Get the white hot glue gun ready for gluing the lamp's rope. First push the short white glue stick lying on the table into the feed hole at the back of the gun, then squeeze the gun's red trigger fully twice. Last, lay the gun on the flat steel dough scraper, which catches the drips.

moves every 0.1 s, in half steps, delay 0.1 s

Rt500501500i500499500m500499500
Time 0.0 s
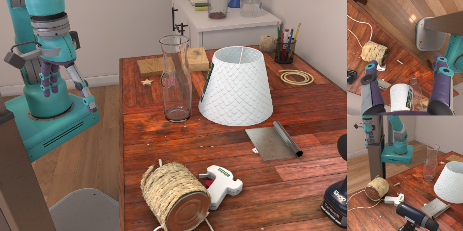C532 R446570383500600500420500559106t500437622i510562623m490562623e413527438

R504502499500492500500t500509500i500491500m500491500
R512504500500478500500t500512500i500488500m500488500
R524506501498458500500t500511500i500489500m500489500
R537510503496438501500t500509499i500490499m500490499
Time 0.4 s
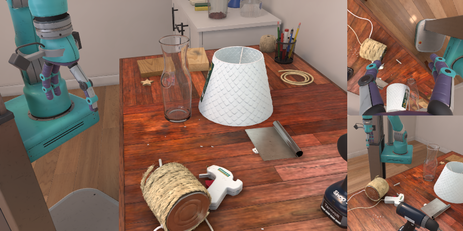C532 R448570383500600500414500551092t500446623i510553624m490553624e414527438

R547514504496420499500t500507499i500489499m500489499
R553516503496410499500t500506500i500489500m500489500
R555518505496406501500t500506500i500488500m500488500
R555520507496404501500t500507500i500495500m500495500
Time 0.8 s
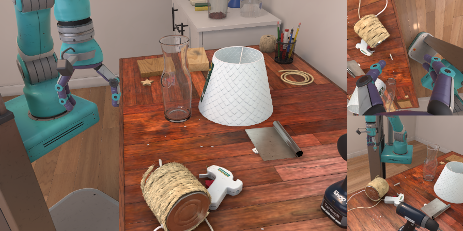C532 R458573383501600497400501494072t500454622i510541623m490541623e418530437

R555524507494404501500t500507500i500495500m500495500
R555524507494404499500t500508500i500496500m500496500
R558526508494404499500t500499500
R558530510494404501500t500511499i500488498m500488498
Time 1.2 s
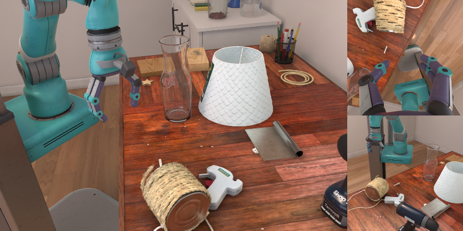C532 R470578384503600495427498432057t500462622i510534623m490534623e424533436

R556534513492404501500t500502500i500499500m500499500
R556536513492404501500t500504500
R558538514492404501500
R558544514490404501500
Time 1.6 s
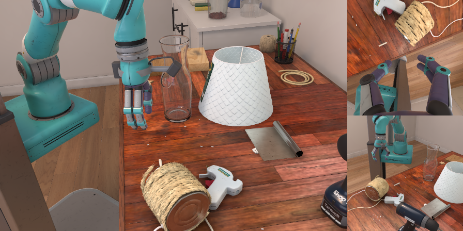C532 R482586387506600493488493401051t500466622i510531623m490531623e430537436

R559546516490404501500
R557548517490406501500
R557552517488406502500
R557556520488404500500
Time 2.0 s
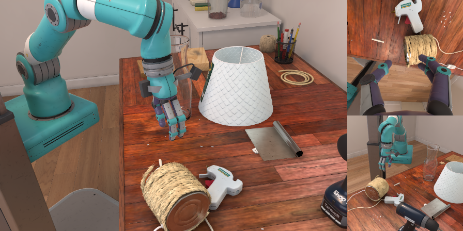C532 R494596390510599491554487417052t500466622i510532623m490532623e437542437

R558558522486404500500
R555562521486406502500
R556564523486406502500
R556564525484406502500
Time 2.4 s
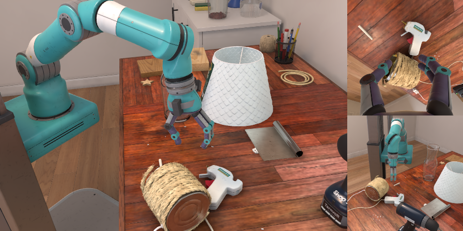C532 R506608394515598490594483472052t500466622i510532623m490532623e443548438

R554562525484410500500
R548558524484418500500
R537548517488436500500
R526532513492454499500
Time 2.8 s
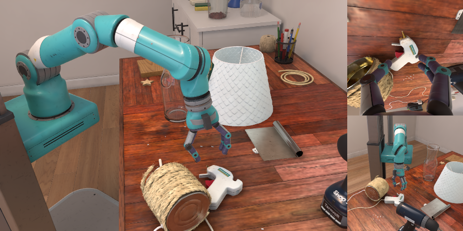C532 R517621399520598490593485534052t500466622i510532623m490532623e449556439

R515518506494474501500
hold
R502502500500498500500
R500500500
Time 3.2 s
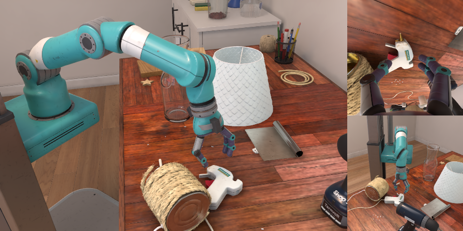C532 R519624400521597490586487549052t500466622i510532623m490532623e451560439

hold
hold
R500502500
R506514501
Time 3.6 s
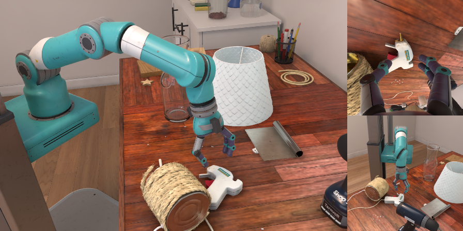C532 R519624400521597490586486549052t500466622i510532623m490532623e451560439

R512526500498502502500
R512534500
R510536501
R506534501
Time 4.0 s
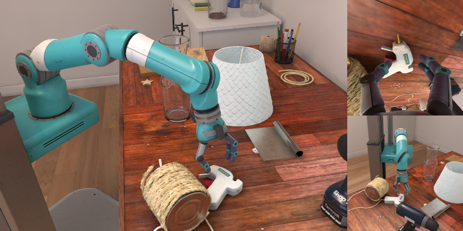C532 R521630400520597490587488548052t500466622i510532623m490532623e453564439

R502530502
R500528500
R500524500
R500516500
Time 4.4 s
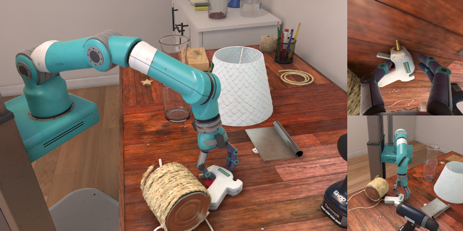C532 R522636401520597490587487548052t500466622i510532623m490532623e454568438

hold
hold
hold
Rt500505500i500495500m500495500
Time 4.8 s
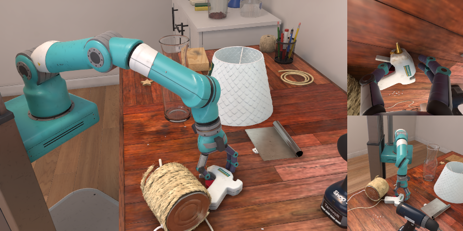C532 R522638401520597490587487548052t500466622i510532623m490532623e455568438

hold
Rt500505500i500495500m500495500
Rt500505500i500495500m500495500
Rt500505500i500495500m500495500
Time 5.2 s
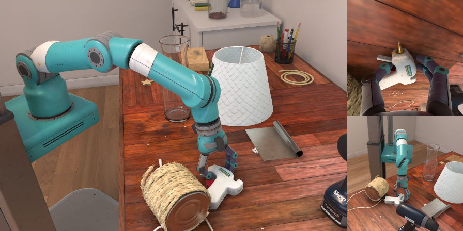C532 R522638401520597490587487548043t500471622i510528623m490528623e455568438

Rt500500499i500495500m500499500
Rt500499500i500495500
Ri500495500
Ri500495500
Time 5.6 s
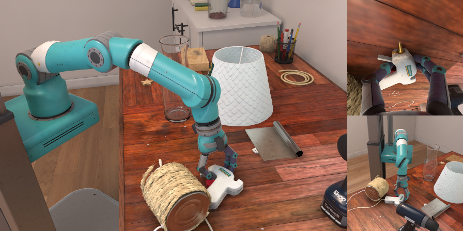C532 R522638401520597490587487548040t500471622i510522623m490528623e455568438

Ri500495500
Rt500502500i500499500
Rt500507499i500496499m500495499
Rt500509498i500495498m500494499
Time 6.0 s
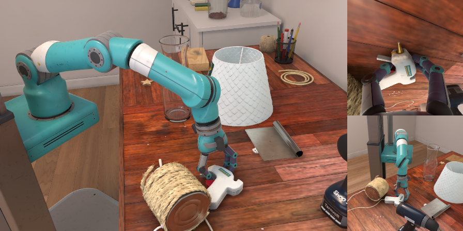C532 R522638401520597490587487548039t500471623i510520624m490527623e455568438

hold
Rt500509498i500493498m500493499
Rt500510498i500492498m500492499
Rt500511497i500491497m500491498
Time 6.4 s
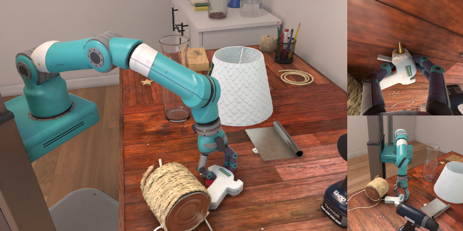C532 R522638401520597490587487548036t500472622i510520623m490526623e455568438

Rt500513497i500490497m500490498
hold
Rt500513497i500490497m500490498
R501494506t500514497i500489497m500489498
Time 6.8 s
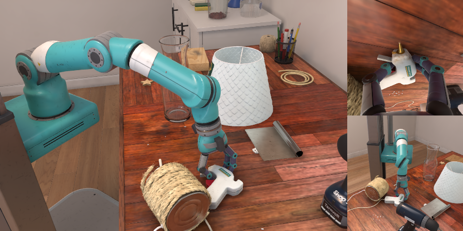C532 R522638401520597490587487548035t500473622i510519623m490526623e455568438

R504482516500502500500
R506474527500506500500
R507470539500512500500t500515496m500489497
R509476551500524500500
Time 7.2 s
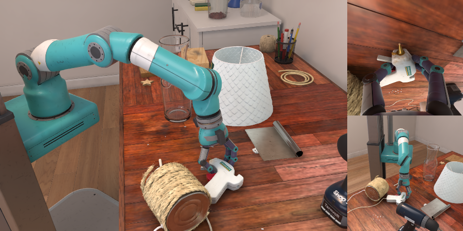C532 R523634405520597489588487546035t500473622i510519623m490525623e455566440

R511484563500540500500t500517495i500488496m500488497
R513492569500550502500
R513496569500552502500
R513500563500546500500m500487497
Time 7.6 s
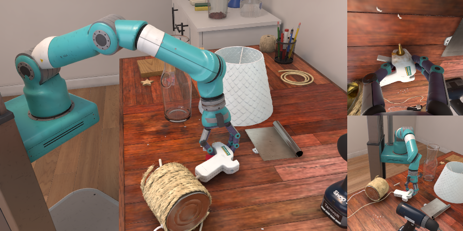C532 R525631417515598484597488519035t500473622i510519623m490525623e456561448

R509504551500538500500
R505512538500526500500
R504524526500516500500
R502528516
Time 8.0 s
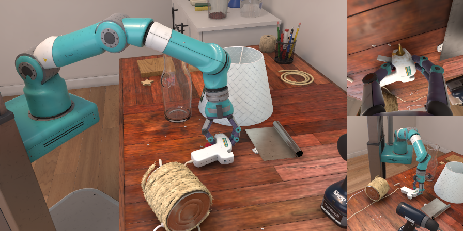C532 R527633427511597481599488495035t500473622i510519623m490525623e459562455

R501524508
R501516504500502500500
hold
hold
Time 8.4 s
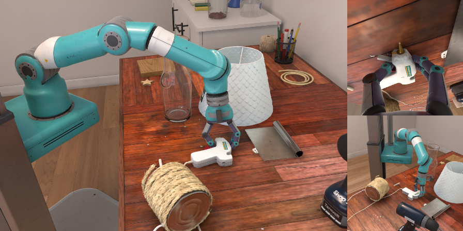C532 R527638429510597480599488492035t500473622i510519623m490525623e460564456

hold
R500500498t500509498i500494498m500494498
Rt500499500i500499500m500499500
R500500500t500498500i500501500m500501500
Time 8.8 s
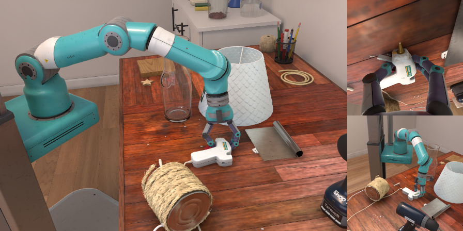C532 R527638429510597480599488492036t500473622i510519623m490526623e460564456

Rt500497500i500502500m500502500
Rt500497500i500504500m500504500
Rt500495500i500510500m500506500
Ri500510500m500504500
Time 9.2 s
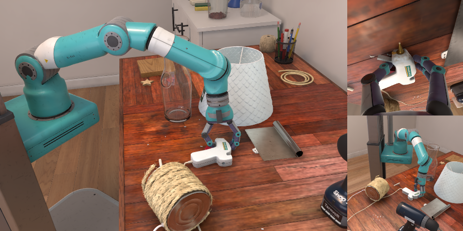C532 R527638429510597480599488492042t500469622i510522623m490528623e460564456

Rt500499500
hold
hold
R500494500
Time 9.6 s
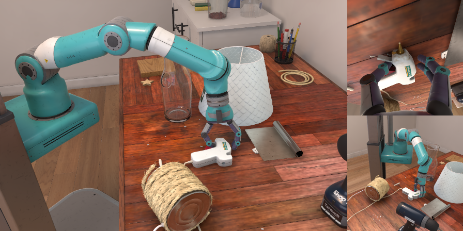C532 R527638429510597480599488492050t500467622i510531623m490531623e460564456

R500482500
R498468498500498500500
R494458499500496500500
R487454496500490500500
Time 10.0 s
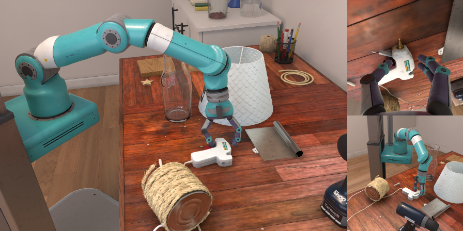C532 R527633428511597480599488493050t500467622i510531623m490531623e460563456

R477456491500480500500
R472462490500476500500
R477472493500480500500
R487484496500488502500
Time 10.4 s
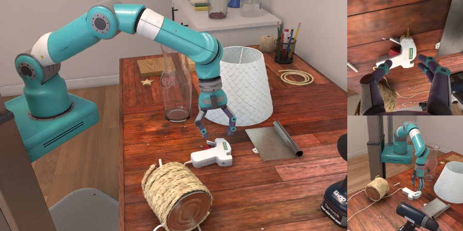C532 R523625427514597482599487506050t500467622i510531623m490531623e455553455

R494494499500496502500
hold
R500500500
hold
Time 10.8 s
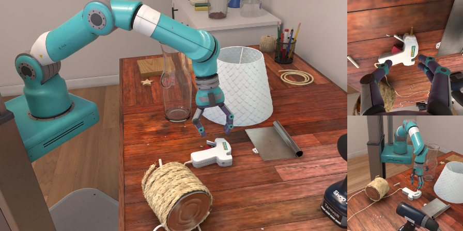C532 R521623427514597482599488509050t500467622i510531623m490531623e453550455

Rt500499501i500502501m500502501
Rt500491502i500510502m500509502
Rt500481502i500518502m500518502
Rt500474500i500526500m500526500
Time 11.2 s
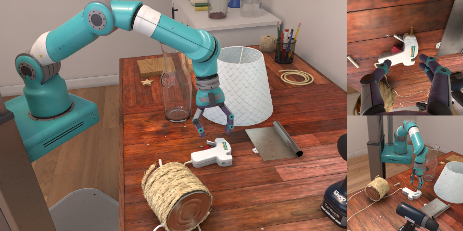C532 R522623427514597482599488509059t500463624i510536625m490536625e453550455

Rt500480499i500523498
Rm500515497
Rt500493498m500507498
hold
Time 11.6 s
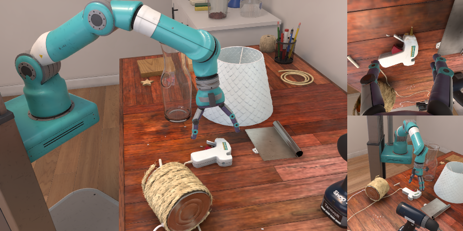C532 R522623427514597482599488509106t500440623i510561624m490560624e453550455

Rt500497499
R498500498500506500500t500508500i500492500m500492500
R494500497500516498500t500512500i500488500m500488500
R487500496502530498500t500511500i500489500m500489500
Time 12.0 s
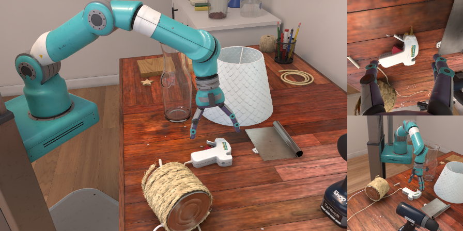C532 R521623426513597482599488506103t500441623i510558624m490558624e453550455

R479502495503546495500t500509499i500490499m500490499
R475502491505560495500t500507499i500489497m500489497
R470502490505570493500t500506499i500489494m500489494
R470502488505574493500t500506499i500487489m500487489
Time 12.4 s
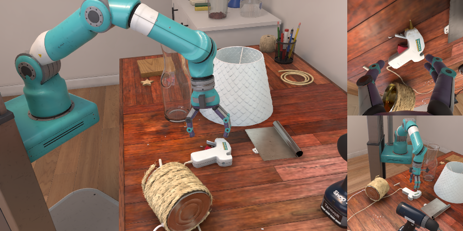C532 R517624425510598481594485471076t500453622i510543622m490543622e452548455

R468502488505574493500t500507496i500488488m500488488
R468502488505574495500t500507493i500489491m500489491
R468502488505574495500t500508490i500490495m500490495
R470502488505576493500t500511489i500490498m500490498
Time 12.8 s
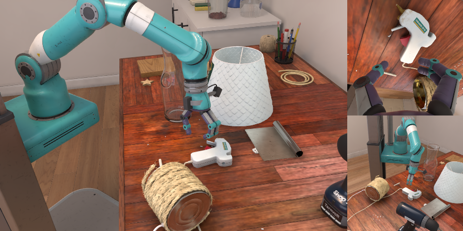C532 R510624423504598481565483426053t500461618i510528610m490528610e450546454

R470502488505576493500t500510493i500488500m500488500
R468502488505576493500t500508496i500495500m500495500
R468502488505574495500t500505499i500495500m500495500
R468502488507574495500t500505500i500497500m500497500
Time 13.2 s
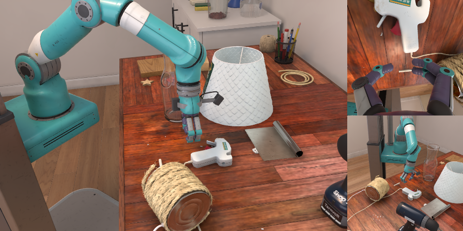C532 R503625420499599484516484403032t500472608i510518609m490518609e448544452

R468502488507574493500t500510500
R468502488505574493500t500507500
R468502488505576493500t500506500
R468504488505576495500t500504500
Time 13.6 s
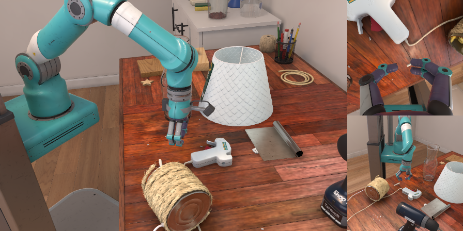C532 R497625418496599490463489408021t500481609i510516609m490516609e445542449

R468502488505574495500t500502498i500497499m500497499
R468502488505574493500t500502500i500499500m500499500
R468502488505574493500t500501500
R470502488505570495500i500501500m500501500
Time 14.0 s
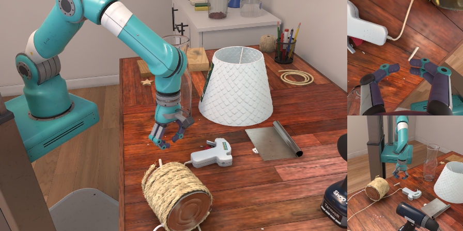C532 R490626416497600495420495440016t500483608i510514609m490514609e441539447

R474502489505564495500
R479502491503552495500i500501500
R483500494502536498500
R490500497502522500500
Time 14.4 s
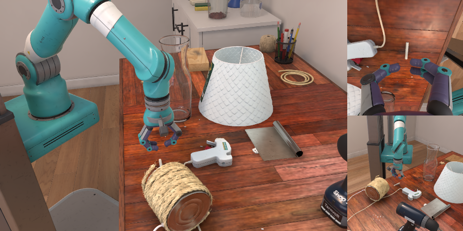C532 R485626414500600499402500479017t500484608i510515609m490515609e437537445

hold
R500500500500502500500
hold
hold
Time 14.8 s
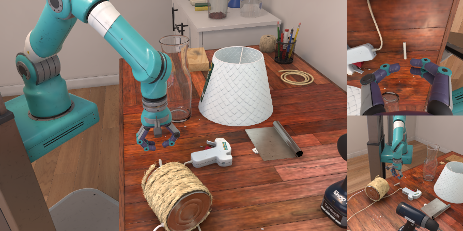C532 R484626413500600500401500485017t500484608i510515609m490515609e436536445

hold
R501516496
R503534492
R502550488
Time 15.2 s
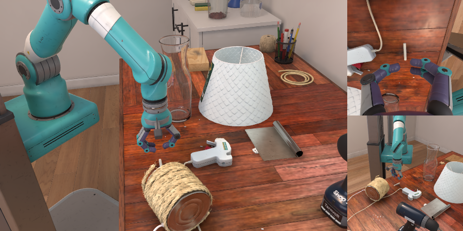C532 R484628413500600500401500485017t500484608i510515609m490515609e437537444

R502556486
R503548490
R501538494
R500530498
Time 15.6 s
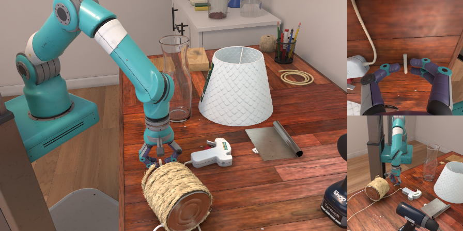C532 R485639410500600500401500485017t500484608i510515609m490515609e440543441

R500526500
R500516500
R500506500500502500500
hold
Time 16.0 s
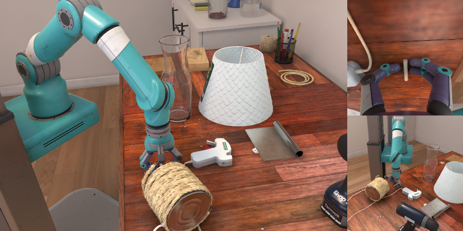C532 R485643410500600500401500485017t500484608i510515609m490515609e442545439

hold
Rt500504500i500496500m500496500
Rt500505500
Ri500495500m500495500
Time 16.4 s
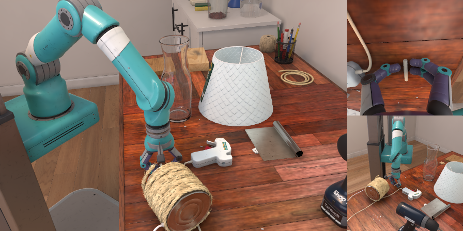C532 R485643410500600500401500486014t500486608i510514609m490514609e442545439

Rt500503501i500496501m500496501
Rt500503501i500496501m500496501
Ri500496501m500496501
Rt500503500i500495500m500495500
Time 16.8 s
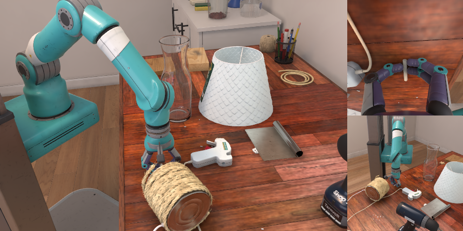C532 R485643410500600500401500486005t500490608i510509609m490509609e442545439

Rt500499500i500499500m500499500
Rt500501498i500499499m500499499
Rt500502497i500499498m500499498
Rt500503498
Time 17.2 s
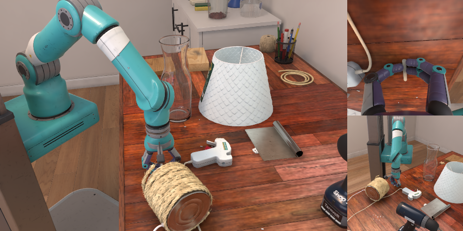C532 R485643410500600500401500486003t500490608i510508609m490508609e442545439

Rt500503499i500498500m500498500
Ri500498500m500498500
hold
hold
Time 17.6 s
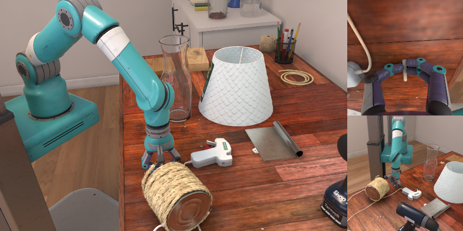C532 R485643410500600500401500486003t500491607i510508609m490508609e442545439

hold
R500494500
R500486500
R502478502500500498500
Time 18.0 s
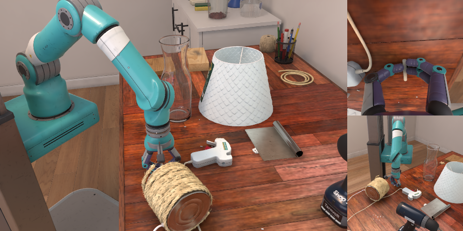C532 R485642410500600500401500486003t500491608i510508609m490508609e442545439

R506472501499500496500
R512460502501504492500
R523450503502506486500
R544448496502508482500
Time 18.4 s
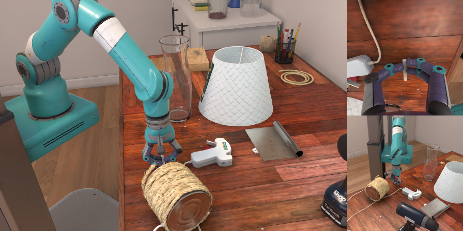C532 R487635411504600500401504488003t500491608i510508609m490508609e440542441

R569456487501510480500
R588472476501510480500
R593488469502508482500
R594502465502508482500
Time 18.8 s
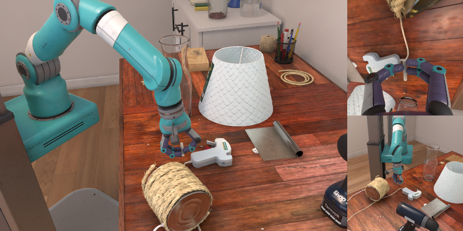C532 R502627407518598500402518494003t500491608i510508609m490508609e441543441

R594512463501508480500
R582524467499510480500
R567532471500508482500
R549528477500506486500
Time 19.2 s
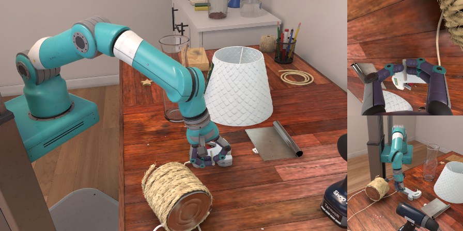C532 R519630400530596499404530500003t500491608i510508609m490508609e449558436

R534520483500504488500
R517510492
hold
hold
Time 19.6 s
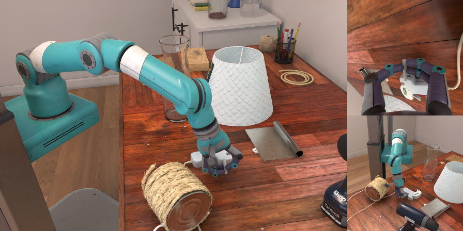C532 R525633397536593499407536502003t500491608i510508609m490508609e452568434

hold
hold
R500514502i500497498m500497498
R501526506
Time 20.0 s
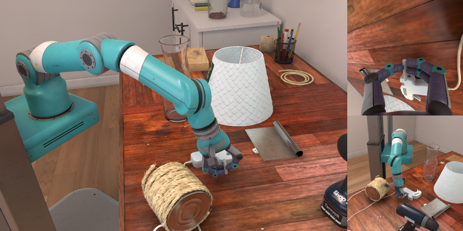C532 R525634397536593499407536502003t500491608i510508609m490508609e451568434

R501532510
R502530512
R502520514
R502508516
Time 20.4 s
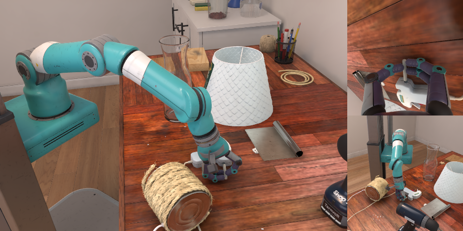C532 R526640399536593499407536502002t500491608i510508609m490507609e452569434

R500500516
R500500516
R500500516
R500500516
